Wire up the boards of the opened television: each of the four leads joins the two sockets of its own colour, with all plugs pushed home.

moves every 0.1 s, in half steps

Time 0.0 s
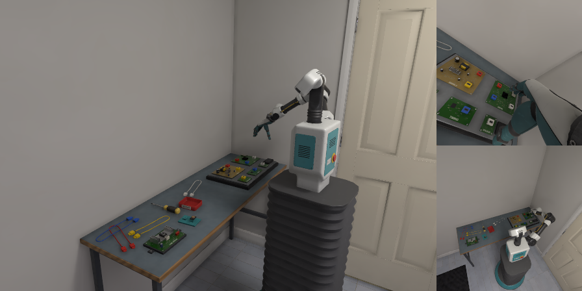C518 R575656773500600500420500561096t515488623i521606624m504606625r487607622l472604602e644568708

R501496494
Rm500498500
Ri498500500m500481499r500489501l500498501
Ri496500500m500456485r500458494l502476507
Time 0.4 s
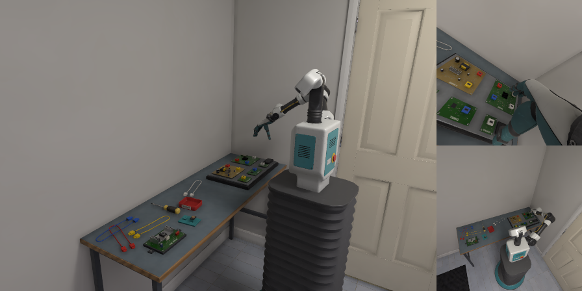C518 R575656772500600500420500561096t515488623i520606624m504594625r487600622l472602603e644567708

Ri495500500m502445462r502437467l506446496
Rm502459456r503449447l507439468
Ri498500500m502482469r502476456l505461455
Rr501496479l501489465
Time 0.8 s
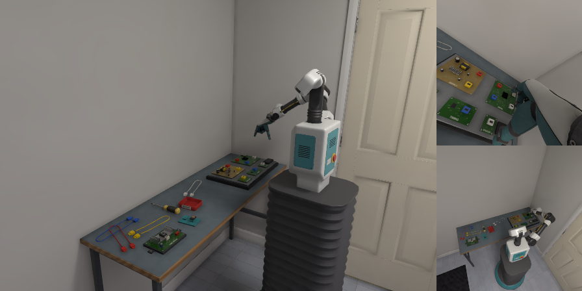C518 R575656772500600500420500561072t515488623i516604624m506544580r490539572l479538570e644567708

Rm500499493l500501483
Rt500501500i500499500r500501495
R509490502502502502500t500511501i500489501r500501496l501500497
R521480512503506503500t500514501i500488501
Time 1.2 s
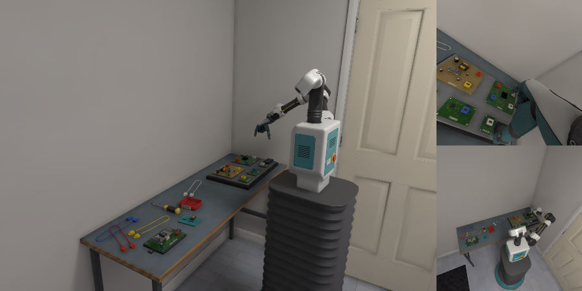C518 R575655773499600501421499561062t515494624i516598625m506543575r490540567l479539560e645568708

R524480513503506503500t500515501i500485501
R513488505t500513500i500486500
Rt500513500i500487500
Rt500513500i500488500
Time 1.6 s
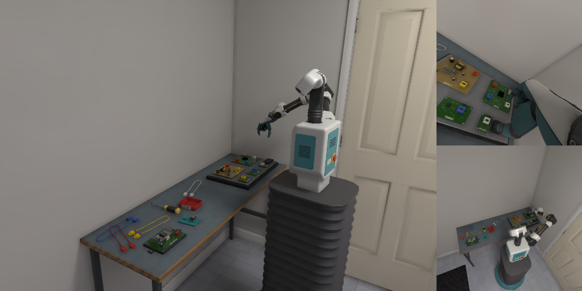C518 R578653775498600501422498563039t515509624i516582625m506543575r490540566l479539560e649570708

Rt500512500i500488500
Rt500510500i500489500
R501496496t500508500i500495500
R503494493t500502500i499497500
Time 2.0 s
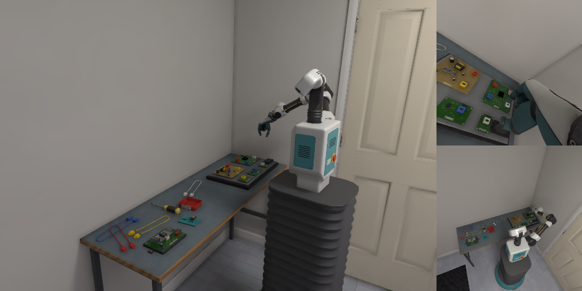C518 R578653775498600501422498563019t515523624i516570625m506543575r490540566l479539560e649570708

R502492491t500503500
Rt500506498i500491498m500500499r500500499l500500499
Rt500501500i500498500
Ri500501500
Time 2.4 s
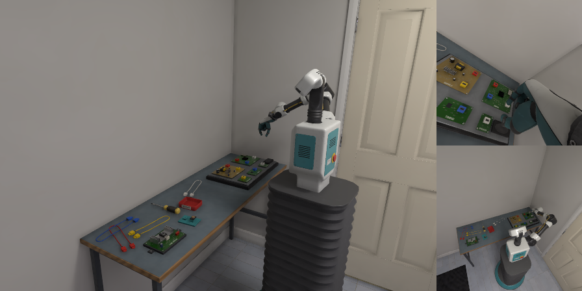C518 R578652775498600501422498563014t515526624i515566625m506543574r490540566l479539559e650570707

Rt500498501m500500501
Rr500500501l500500501
B500500502
B501501507
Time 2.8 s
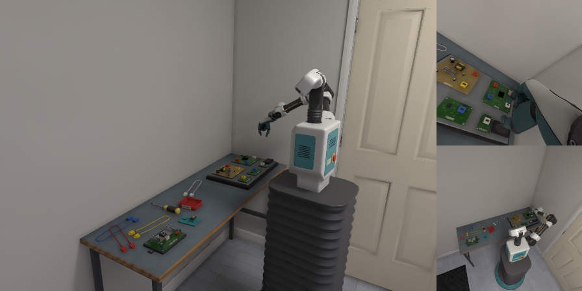C518 R578652775498600501422498563016t515525624i515569625m506543575r490540566l479539560e650570707

B502502514
B504502521
B505503528
B506504535
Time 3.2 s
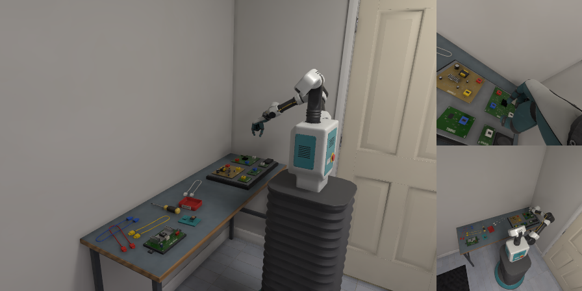C518 R564652773498600501418498557016t515525624i515569625m506543575r490540567l479539560e642570710

B507505541
B508505547
B509506554
B510507560
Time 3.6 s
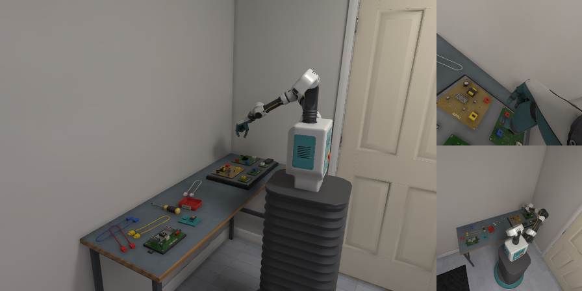C518 R535652765498600501411498545016t515525624i515569625m506543575r490540567l479539560e623570714

B511507564
B511508569
B512509574
B513509577
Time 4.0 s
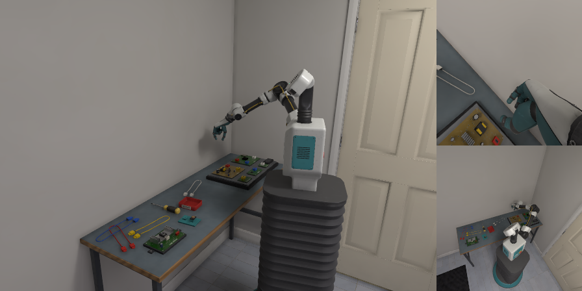C518 R496652747498600500403498526016t515525624i515569625m506543575r490540567l479539560e593570715

B513509580
B513510583
B514510586
B514510587
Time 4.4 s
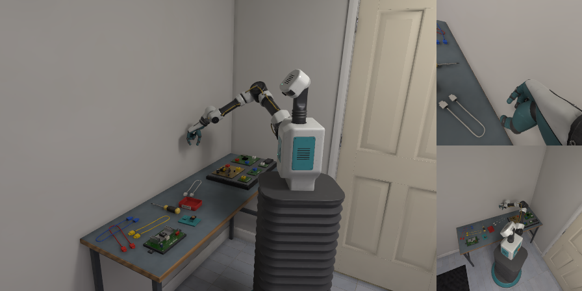C518 R456652716498600500400498502016t515525624i515569625m506543575r490540567l479539560e559570708

B514510589
B514511588
B515511590
B515510587
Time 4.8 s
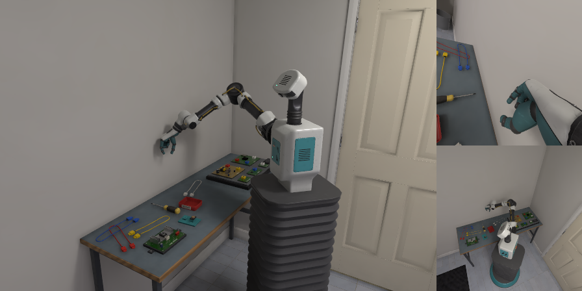C518 R424652674498600499403498476016t515525624i515569625m506543575r490540567l479539560e525570692

B514510586
B514510585
B513510583
B513510581
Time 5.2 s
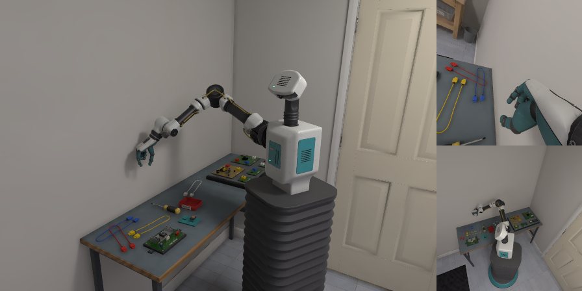C518 R403652627498600499411498454016t515525624i515569625m506543575r490540567l479539560e497570670

B512509576
B512508572
B511508568
B510507563
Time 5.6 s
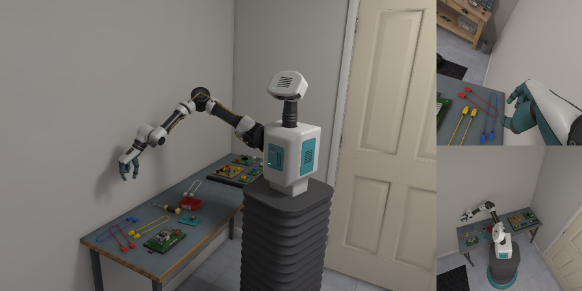C518 R395652585498600499423498437016t515525624i515569625m506543575r490540567l479539560e478570645

B509506557
B509506551
B508506545
B507504539
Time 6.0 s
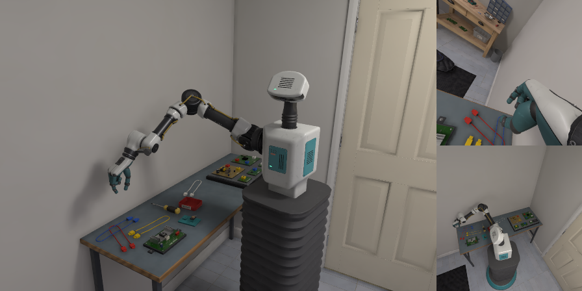C518 R395652555499600498433498426016t515525624i515569625m506543575r490540567l479539560e468570625

B505503533
B504503525
B503502518
B502501511
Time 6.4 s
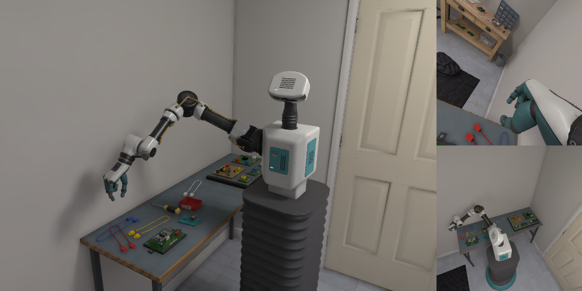C518 R397652541499600498438498422016t515525624i515569625m506543575r490540567l479539560e464570614

hold
hold
hold
hold
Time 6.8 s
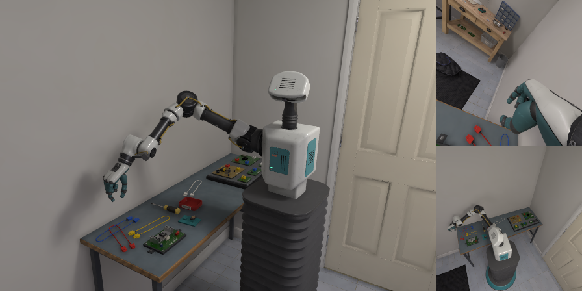C518 R397652540499600498438498421016t515525624i515569625m506543575r490540567l479539560e463570613

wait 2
R504496501
R501496506
R495494515
R488492527498502502500
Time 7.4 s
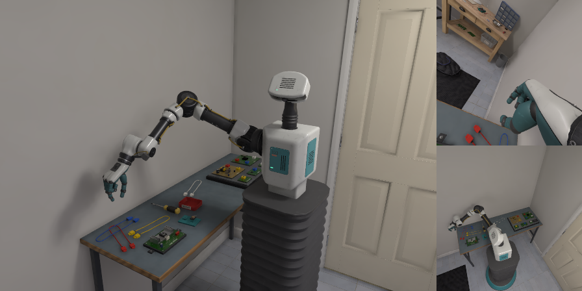C518 R396652541499600498438498421016t515525624i515569625m506543575r490540567l479539560e463570614

R482492537499502504500
R478494546
R471496554498504502500
R469498560494508501500
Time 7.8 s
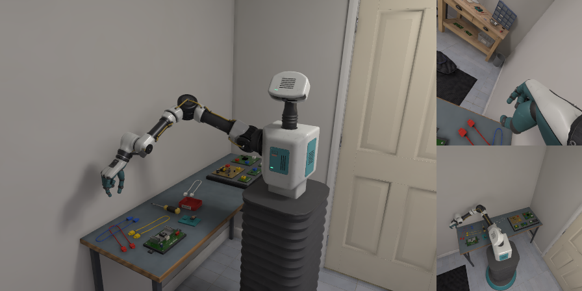C518 R391651549497600497437496422016t515525624i515569625m506543575r490540567l479539560e463576622

R468506565491510498500
R470516568491510496500
R475526571490510494500
R483540568490508492500
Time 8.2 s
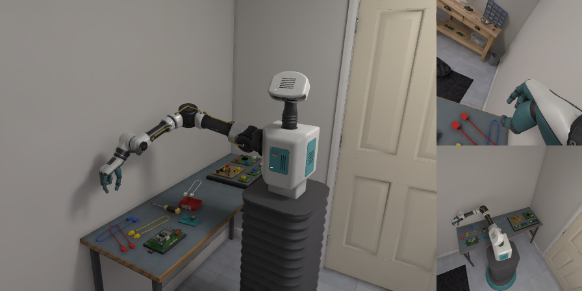C518 R383655564499600491431492428016t515525624i515569625m506543575r490540567l479539560e464590633

R489550562490506490500
R497560552489504488500e508594525
R507572539487502487500e508606519
R514582526484502483500
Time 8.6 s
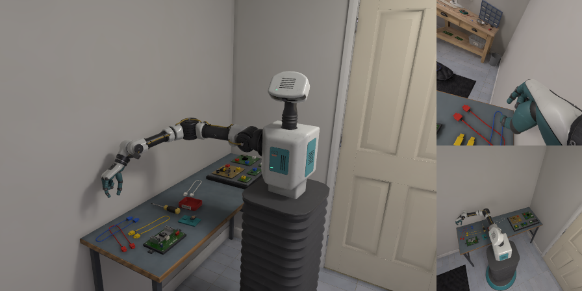C518 R381668574507598482428492431016t515525624i515569625m506543575r490540567l479539560e465609638

R518584516481508480500
R522588505476512477500
R523588495476512475500
R529586481476510475500
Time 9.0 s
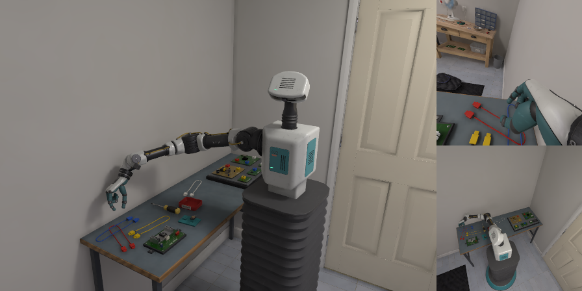C518 R385686575520592466423494436016t515525624i515569625m506543575r490540567l479539560e467628636

R534582470478508476500
R535572465481506478500
R539564462483504479500
R535552463486502483500
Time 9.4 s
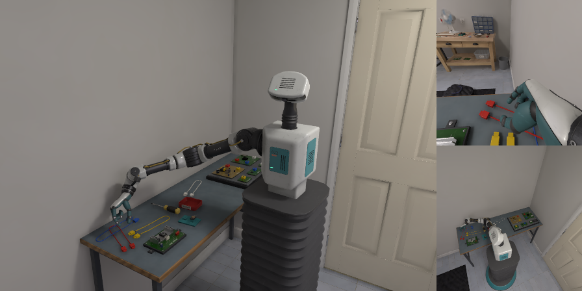C518 R391700569532583453420497440016t515525624i515569625m506543575r490540567l479539560e469642629

R531542466489500486500
R524530470490500490500
R520518479492500494500
R512506489
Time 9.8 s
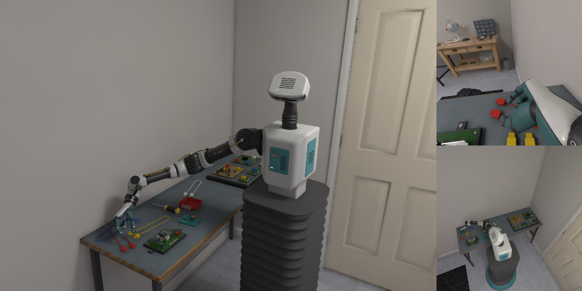C518 R397709562539575446420500441016t515525624i515569625m506543575r490540567l479539560e471649624

R507500496
hold
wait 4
R502494500
hold
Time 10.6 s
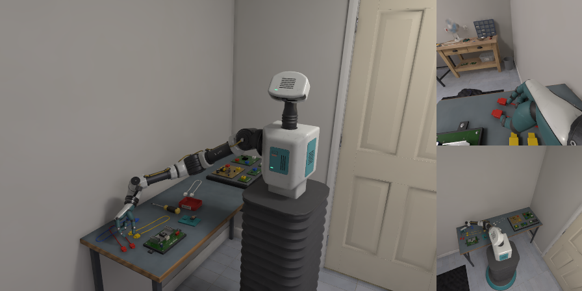C518 R398709561540574446420500441016t515525624i515569625m506543575r490540567l479539560e471649624

hold
hold
R511510487
R521524477
R525538474
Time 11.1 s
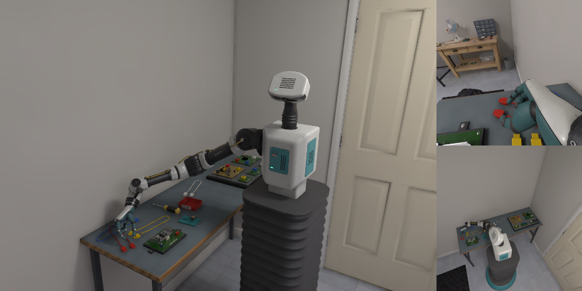C518 R399712559540574446419500441016t515525624i515569625m506543575r490540567l479539560e472651623

R518538481
R509532488
R505520495
R504506499
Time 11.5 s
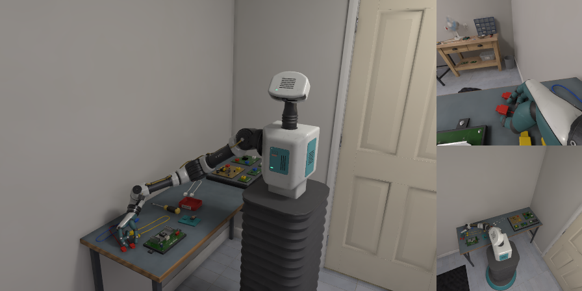C518 R401719557540574446420500441016t515525624i515568625m506543575r490540567l479539560e473655619

R504500501
hold
Rt499505500i500496500
hold
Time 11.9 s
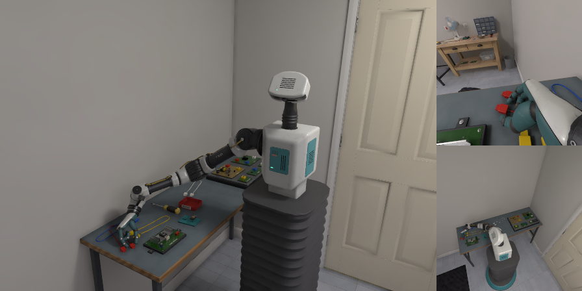C518 R401719557540574446420500441014t516526625i515567625m506543575r490540567l479539560e473655618

Rt499505500
Rt499506499i500496500
Rt499506499i500496500
Ri500496500
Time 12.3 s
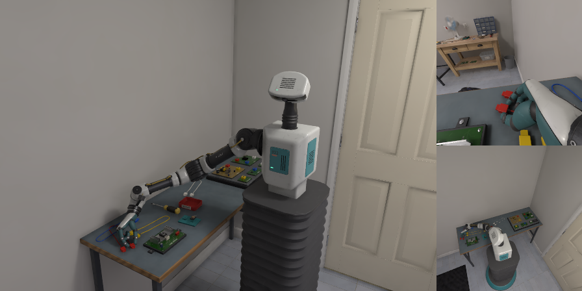C518 R401719557540574446420500441008t516530624i516563625m506543575r490540567l479539560e473655619

Rt499500500i500499500
Rt500507498i501493498m500500499r500500499l500500499
Rt500515495i502485495m500500497r500500497l501500497
Rt501521492i503480492
Rt501520493m500500497r500500497l501501497
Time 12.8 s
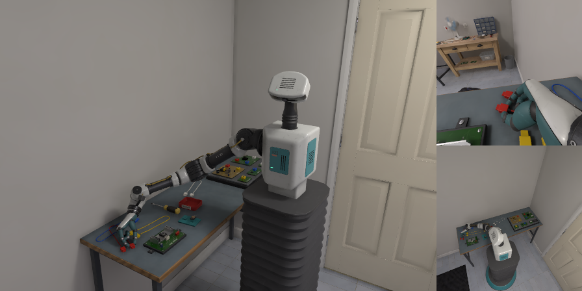C518 R401719557540574446420500441005t516533624i516562625m506543572r490540564l479539557e473655619

Ri503480492m500500497r500500497l501500497
Rm500500497r500500497
Rm500500497r500500497l500500498
hold
R504492499502500498500t501523491i504477490m500500497r500501497l500500498
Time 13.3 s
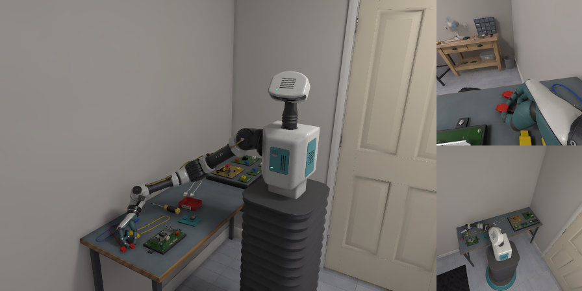C518 R401719557540574446420500441005t516533624i515562625m506544568r490540560l479540554e473655618

R505466495502496500500t503530487i506471486m500500497l500501498
R506432488502488502500t502528489i505473488m500500497r500501498
R513404475505476503500t502519493i504481493m500500497r499501498l500501498
R520392463507468503500t502520493i504480493
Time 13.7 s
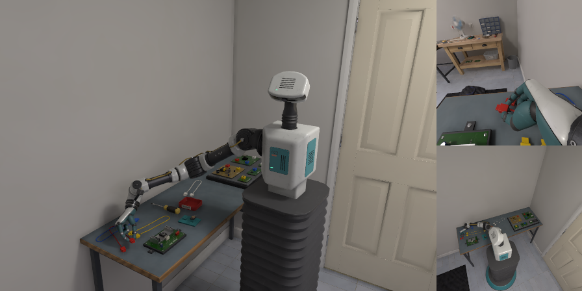C518 R402709555544575451425501434005t516533624i517562625m506544565r490541557l479541552e472651622

R528386453507466503500t502523491i503477490m500501498r500501499l500501499
R534390449507466505500t503526489i503473488r500502499
R537394446506468507500t504529487i504471486m500501499
R541396446504470507500t504531486i506470485
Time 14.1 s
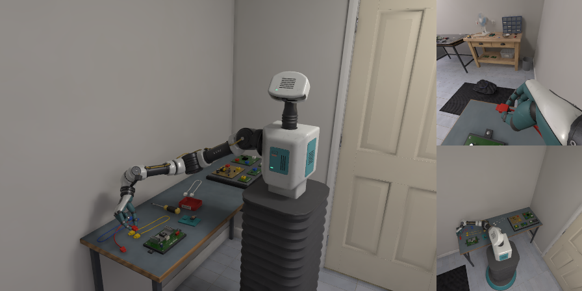C518 R408688545551579466442502419005t516533624i515561625m506545563r490542556l478542551e468646621

R545398445504472507500
R547402444502474510500
R548402442501476512500
R548402442501476514500
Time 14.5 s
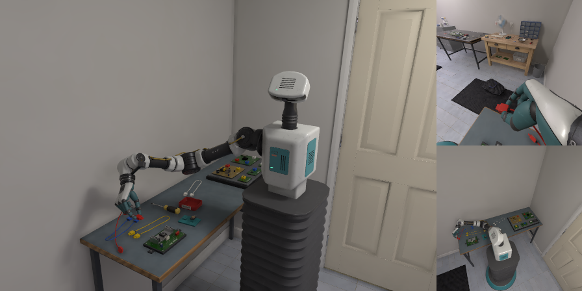C518 R417668534550583477458500409005t516533624i516561625m506545562r490543556l478542551e465644615

R549402444499480515500
R551402443497482515500
R551402445496484517500t503527488i505472487
R551400445494486518500t503523491i504477490
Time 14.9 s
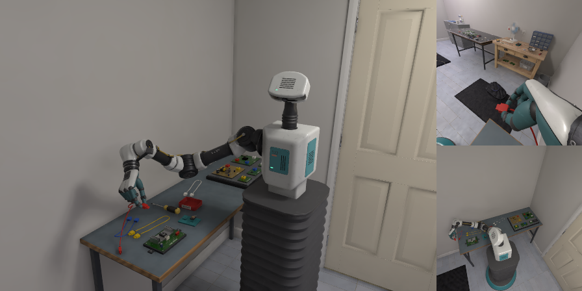C518 R427649523543589482471495405005t516533624i516561625m506545562r490543556l478542551e463645605

R551402445492488518500t502515495i503484494r500501499l500501499
R551402445490490519500t501513496i502486495
R552402447488492521500
R552402449486492522500
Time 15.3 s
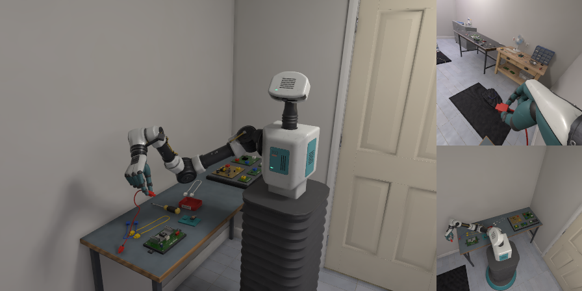C518 R436630512532592479479486403006t517532624i516562625m506545562r490543555l478543550e462644590

R554402449486494520500
R552402449484496520500
R552404451482496519500
R553404455482496519500
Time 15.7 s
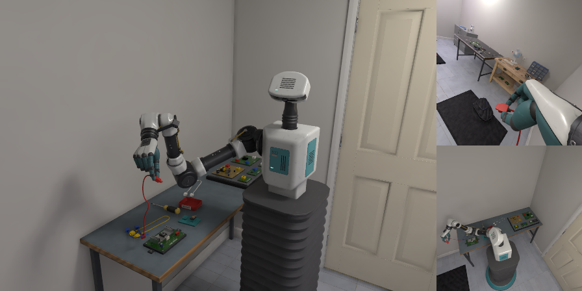C518 R446610501519593470485472405006t517532624i515562625m506545562r490544555l478543550e464640571

R548414460483498516500
R544426467485500514500
R527456482490500509500
hold
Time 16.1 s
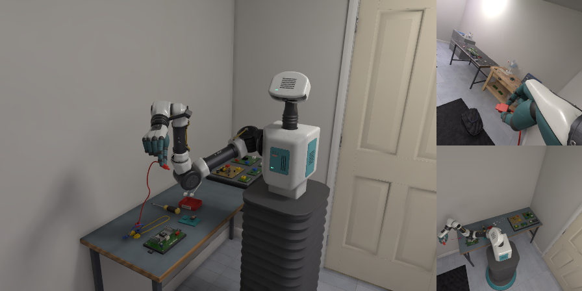C518 R453596494511591460489462408006t517532624i515562625m506545562r490544555l478543550e467636558

hold
hold
hold
hold
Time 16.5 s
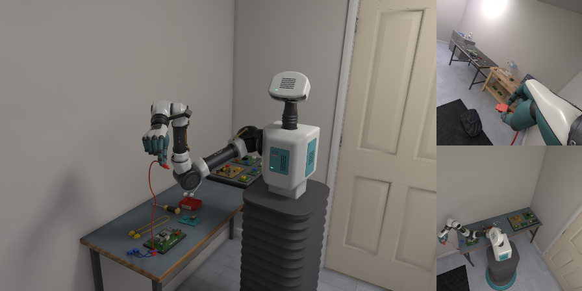C518 R453596495511591460489461409006t517532624i515562625m506545562r490544555l478543550e467636558

hold
R508498498
hold
hold
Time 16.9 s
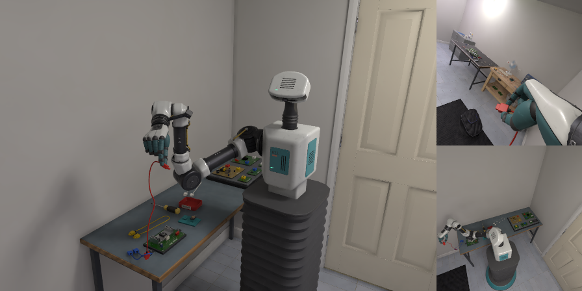C518 R453596494511591460489461409006t517532624i515562625m506545562r490544555l478543550e468636558

hold
hold
hold
hold
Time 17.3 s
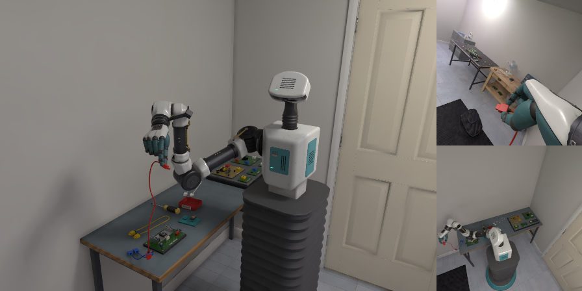C518 R453596494511591460489461409006t517532624i515562625m506545562r490544555l478543550e468636558

hold
hold
hold
B496499494
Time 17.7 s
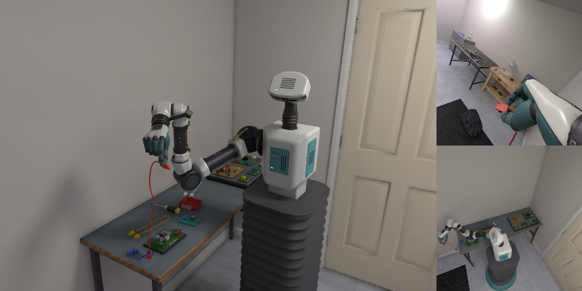C518 R453596494511591460489461409006t517532624i515562625m506545562r490544555l478543550e468636558

B488496480
B478494463
B469492448
B462490437
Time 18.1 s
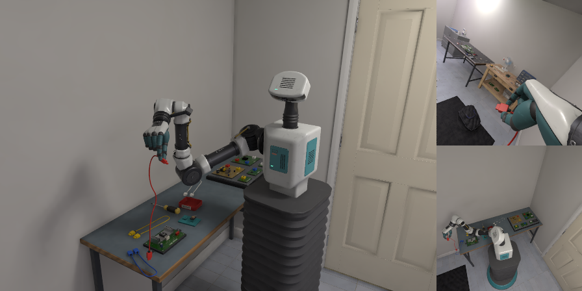C518 R450597512507591459481461410006t517532624i515562625m506545562r490544555l478543550e469636576

B458489430
B457489428
B458489429
B461490435
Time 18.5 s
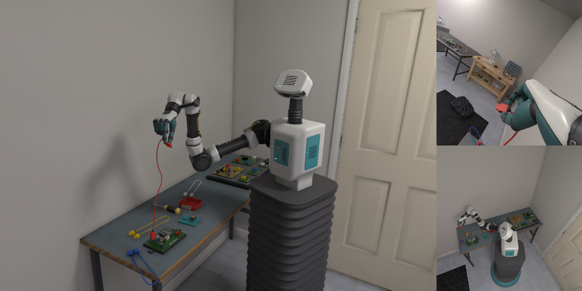C518 R448596557499591458463461416006t517532624i515562625m506545562r490544555l478543550e481636613

B468492446
B476494459
B486496475
B494497488
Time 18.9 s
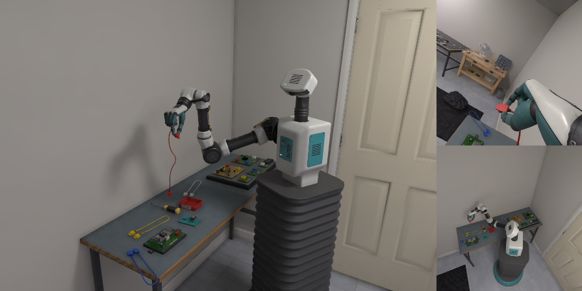C518 R453596583493591459453461421006t517532624i515562625m506545562r490544555l478543550e491636634

B494495487
B488489474
B480483458
B473477444
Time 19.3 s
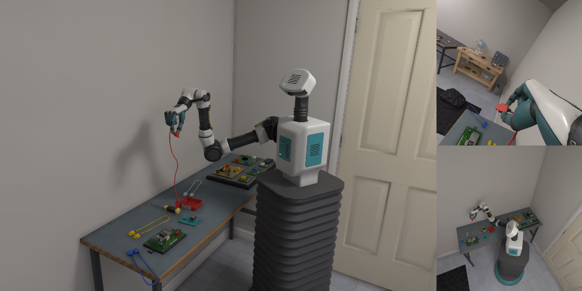C518 R451597596491591460447462424006t517532624i515562625m506545562r490544555l478543550e495636648

B467474434
B464472429
B464473429
B467474432
